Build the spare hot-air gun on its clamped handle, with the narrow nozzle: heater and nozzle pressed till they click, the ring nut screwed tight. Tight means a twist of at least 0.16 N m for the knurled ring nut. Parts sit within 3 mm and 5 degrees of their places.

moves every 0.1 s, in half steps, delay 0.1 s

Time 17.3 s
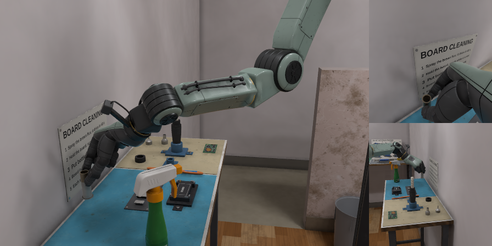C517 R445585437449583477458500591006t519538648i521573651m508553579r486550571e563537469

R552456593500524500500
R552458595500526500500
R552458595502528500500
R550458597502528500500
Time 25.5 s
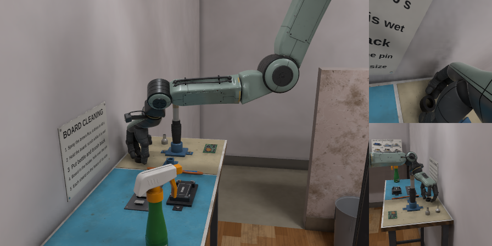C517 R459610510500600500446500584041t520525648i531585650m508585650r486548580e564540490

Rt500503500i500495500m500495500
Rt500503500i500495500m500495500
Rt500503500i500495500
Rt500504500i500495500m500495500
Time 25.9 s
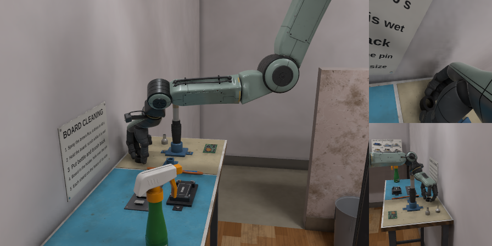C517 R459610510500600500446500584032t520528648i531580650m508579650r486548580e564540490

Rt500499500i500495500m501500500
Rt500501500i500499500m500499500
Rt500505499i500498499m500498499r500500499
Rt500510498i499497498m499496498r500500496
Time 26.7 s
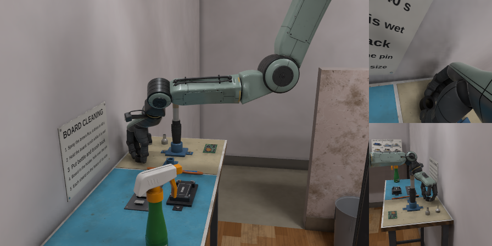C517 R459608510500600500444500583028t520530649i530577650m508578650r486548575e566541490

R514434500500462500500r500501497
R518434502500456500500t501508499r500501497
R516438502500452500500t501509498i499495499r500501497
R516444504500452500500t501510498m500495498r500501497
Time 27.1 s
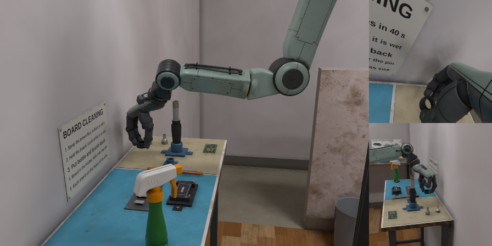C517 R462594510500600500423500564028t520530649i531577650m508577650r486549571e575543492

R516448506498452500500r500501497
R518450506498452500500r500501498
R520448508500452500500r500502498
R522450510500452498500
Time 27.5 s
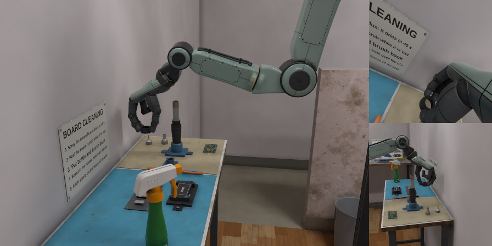C517 R467581511499600501404499527028t520530649i531577650m508577650r486551568e580544494

R522452510500452498500
R522454512498452498500
R526454514498452498500
R528452517498454498500
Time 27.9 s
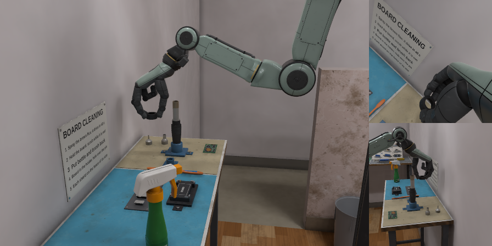C517 R472571513500600501400500494028t520530649i531577650m508577650r486552567e579544497

R532454519500452498500
R536456523500452498500
R541460527498454498500
R549470535498454498500
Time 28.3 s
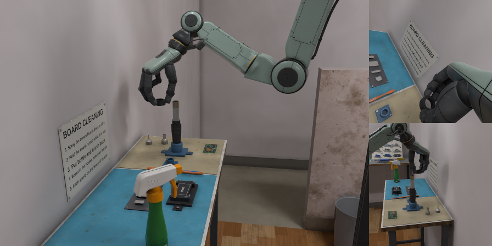C517 R480560518499600501411499455028t520530649i531577650m508577650r486552567e575542503

R553484541500456496500
R543502533500468496500
R526518522498482496500
R512522512498492496500
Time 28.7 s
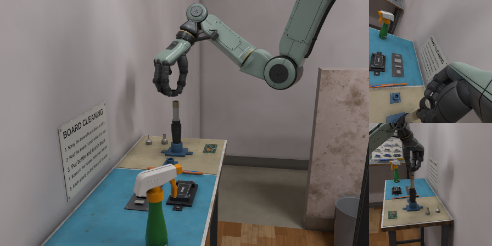C517 R490560525499600500425499434028t520530649i531577650m508577650r486552567e574541507

R504516504
R500508500
hold
hold
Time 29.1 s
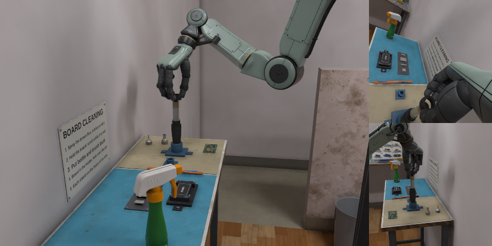C517 R490562526500600500426500433028t520530649i531577650m508577650r486552567e574541507

hold
R498508502500500498500
R496514504500500496500
R498518502
R500518502
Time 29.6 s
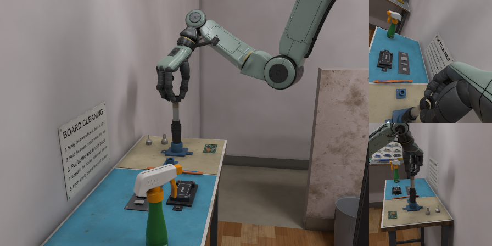C517 R490565526502600500426501433028t520530649i531577650m508577650r486552567e574541507

R500518500
R500516500
R500510500
hold
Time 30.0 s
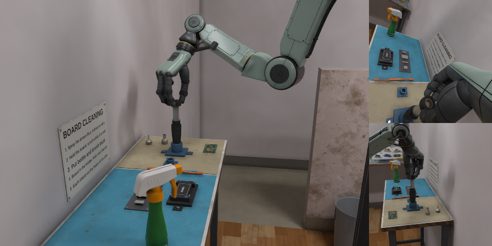C517 R490568526502600500426501433028t520530649i531577650m508577650r486552567e574542507

hold
R500518500
R502538498
R502552498
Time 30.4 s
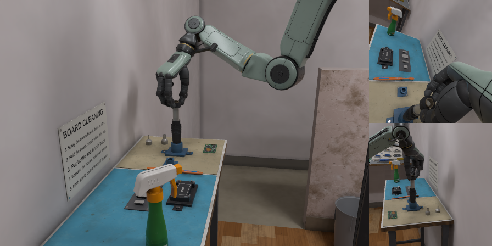C517 R490571526502600500426501433028t520530649i531577650m508577650r486552567e576542506

R500554500
R500544500
R500528500
R500512500
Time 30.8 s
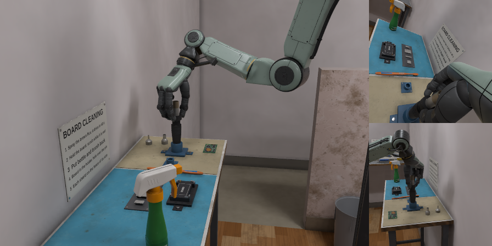C517 R490582526502600500426501433028t520530649i531577650m508577649r486552567e578543505

hold
hold
R502504500500520500500
R502504500500542500500
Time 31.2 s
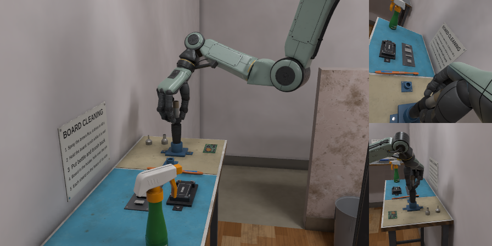C517 R490582526502600500422501438028t520530649i531577650m508577649r486552567e579543504

R502504500500558500500
R504504500500570500500
R504504498500574500500
R504504498500570500500
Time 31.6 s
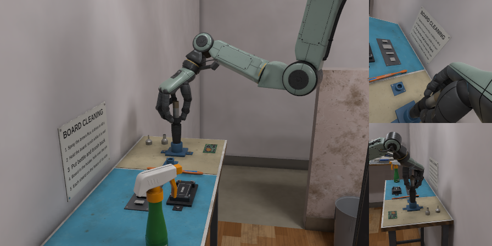C517 R490582526501600498402501483028t519531648i531577650m508578650r486552567e590545496

R504504498500566500500
R504504498500562500500
R504504498502560500500
R504504498502560500500
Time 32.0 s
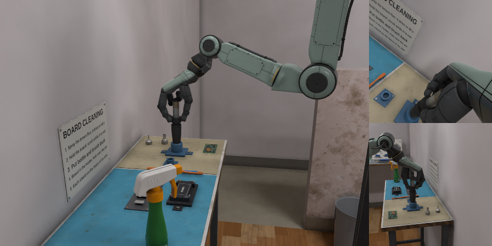C517 R490582526500600498403501525028t519531648i531577650m508578650r486552567e597546492

R502504498500560500500
R502504498500562500500
R502504498500562498500
R502504498500562498500
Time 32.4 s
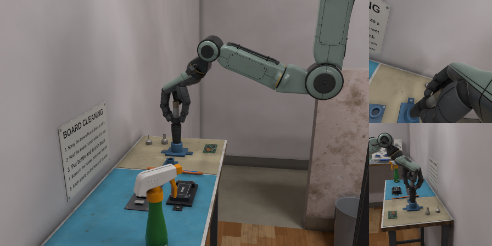C517 R490582526499600498428501570027t519531648i531577650m508578650r486552567e596546492

R502504498500566498500t503509498
R502504498500570500500
R502504498500574500500
R500504498500576498500
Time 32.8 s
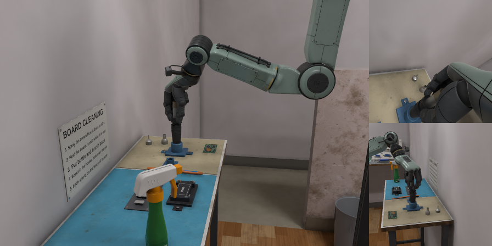C517 R490582527497600499473500596027t520531648i531577650m508578650r486552567e587545492

R500504498498566498500
R500504498498554498500
R500502498500534498500
hold
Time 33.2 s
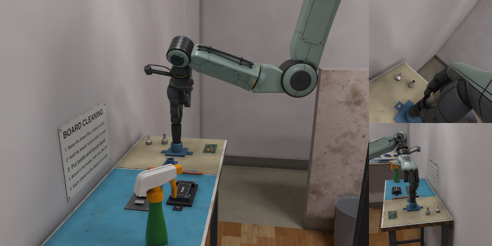C517 R490582527497600499511501599027t520531648i531577650m508578649r486552567e576543492

hold
Rt501508499m499495499
R500504498498498498500t500503500i500498500m500498500
R500504498498496498500t500499500i500501500m501500500
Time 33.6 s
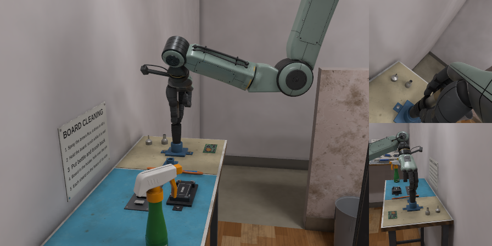C517 R490582527498600500513501599028t520531648i531577650m508578650r486552567e575543492

R500504498500492500500m500501500
R500504498500476500500t500499500i500501500
R500502498500458500500t500499500i500501500m500501500
R500500498498442500500t500497500i500502500m500502500
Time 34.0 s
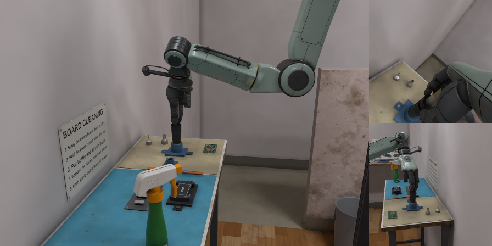C517 R490582526499600499494501600031t520529649i531580651m508580650r486552567e580544492

R500500498498430502500t500495500i500506500m501507500r500499502
R500498498500426502500i499508499m500507499r500497507
R500498500500428502500t499499500i499505499r500497508
R500500500500434502500m500501500r500498508
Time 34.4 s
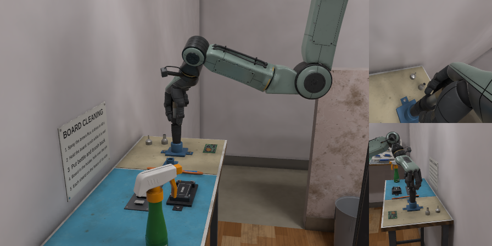C517 R490582526500600498443502582043t520525649i530587650m508587649r486549573e593546492

R502500500500438502500i500499500r500499506
R502500502500440502500
R500500502500442502500
R500498500498442502500r500500501
